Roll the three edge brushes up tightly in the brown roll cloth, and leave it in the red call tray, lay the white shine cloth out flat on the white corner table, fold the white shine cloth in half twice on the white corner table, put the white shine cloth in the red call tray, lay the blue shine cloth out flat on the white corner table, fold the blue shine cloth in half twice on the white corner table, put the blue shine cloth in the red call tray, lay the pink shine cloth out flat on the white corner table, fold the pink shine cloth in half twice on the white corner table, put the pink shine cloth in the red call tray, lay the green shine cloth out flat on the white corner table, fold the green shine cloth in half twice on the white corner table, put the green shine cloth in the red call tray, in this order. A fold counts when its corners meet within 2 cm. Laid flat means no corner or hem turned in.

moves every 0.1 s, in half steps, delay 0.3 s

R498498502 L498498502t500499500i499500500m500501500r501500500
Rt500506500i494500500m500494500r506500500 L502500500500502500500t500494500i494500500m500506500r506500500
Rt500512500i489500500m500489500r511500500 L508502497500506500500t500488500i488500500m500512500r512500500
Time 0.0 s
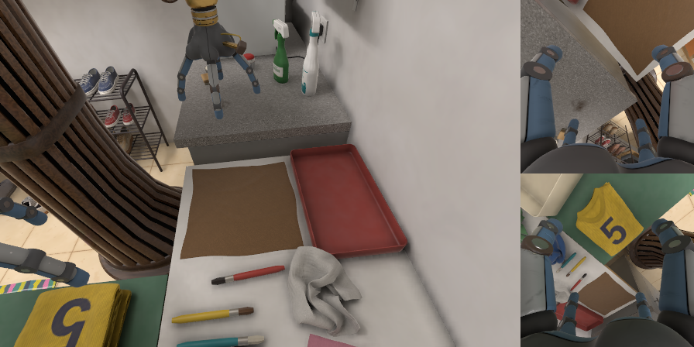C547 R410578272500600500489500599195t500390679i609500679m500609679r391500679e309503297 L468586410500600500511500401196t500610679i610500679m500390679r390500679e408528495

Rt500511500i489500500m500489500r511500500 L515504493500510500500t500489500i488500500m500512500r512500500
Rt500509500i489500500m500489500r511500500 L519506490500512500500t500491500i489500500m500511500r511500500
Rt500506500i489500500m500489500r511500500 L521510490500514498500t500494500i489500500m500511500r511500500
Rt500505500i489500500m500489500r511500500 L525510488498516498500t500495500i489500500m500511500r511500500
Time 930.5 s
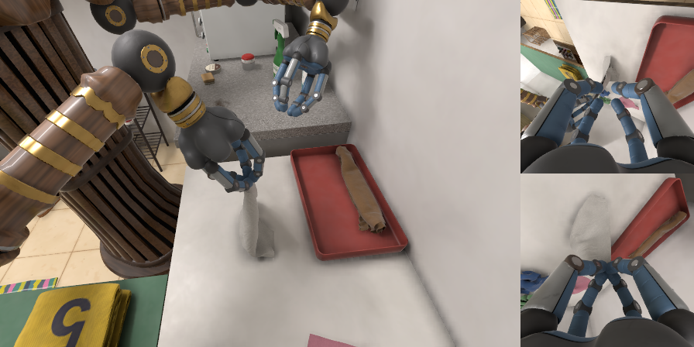C547 R492595333544590499589456493004t500487675i508498672m501510674r491500673e395563259 L517588389460574446544567560029t500524679i524500679m500476679r476500679e485542513

R498498500500500500500
hold
R498494500498494498500
R500486498496490496500
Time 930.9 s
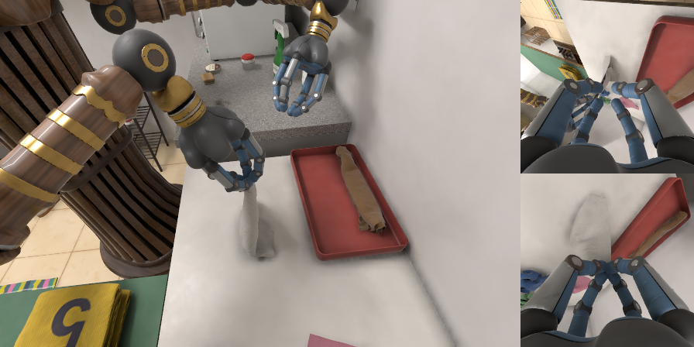C547 R492595333544590498589456494004t500487675i508498672m501510674r491500673e395562259 L517588389460574446544567560029t500524679i524500679m500476679r476500679e485542513

R502480496496486496500
R504476496494482494500
R506474496491478493500
R506472496491476493500
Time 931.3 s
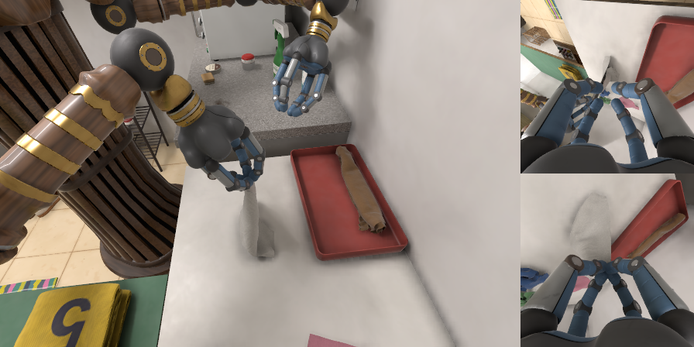C547 R492593333546589499589454499004t500487675i508498672m501510674r491500673e394561258 L517588389460574446544567560029t500524679i524500679m500476679r476500679e485542513

R506470496491474493500e489478493
R507468493489472493500e489478493
R507464493489472491500
R507464493489472491500
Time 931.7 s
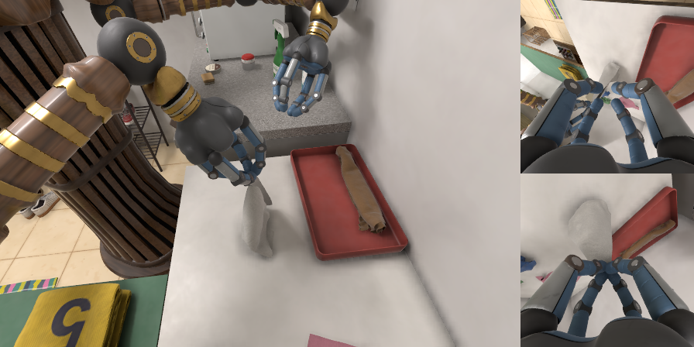C547 R494588332550587502585451517004t500487675i508498672m501510674r491500673e392557256 L517588389460574446544567560029t500524679i524500679m500476679r476500679e485542513

R507464493489472491500
R507466493489472491500
R507466493489472491500
R507466493489472493500
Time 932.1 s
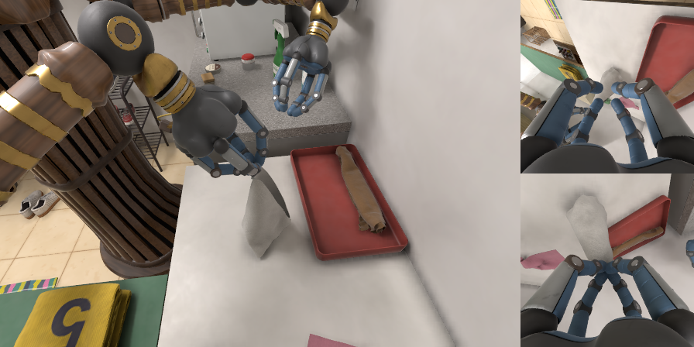C547 R496580330554584506576448539004t500487675i508498672m501510674r491500673e389554255 L517588389460574446544567560029t500524679i524500679m500476679r476500679e485542513

R507470493491474493500
R506472496493478493500
R504476496493480493500e498490500
R504478496494482494500
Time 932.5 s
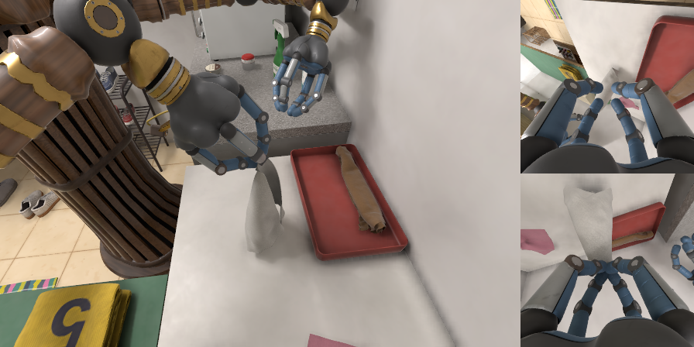C547 R499573329557581511562448559004t500487675i508498672m501510674r491500673e387552254 L517588389460574446544567560029t500524679i524500679m500476679r476500679e485542513

R502482498496486496500
R502486498496492496500
R500492500498496498500
R498496500
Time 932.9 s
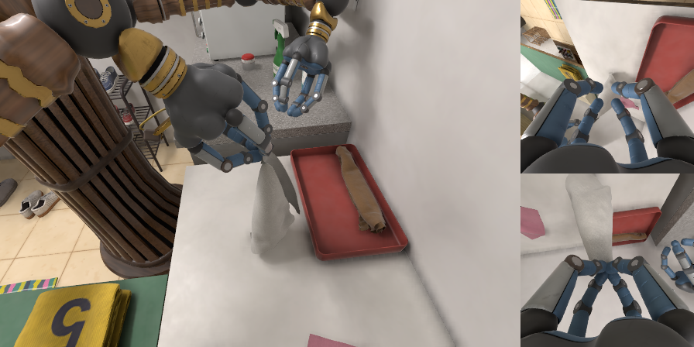C547 R500568328559579516550449570004t500487675i508498672m501510674r491500673e386550253 L517588389460574446544567560029t500524679i524500679m500476679r476500679e485542513

hold
hold
hold
hold
